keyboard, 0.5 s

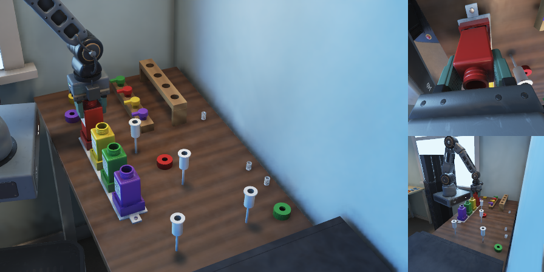R -262 848 1180, 0 100 0, 89 0 45, 50. Base. Camera 1728, 3 62 79, 100 -5 0

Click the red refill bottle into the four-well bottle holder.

> d1 f22 x12
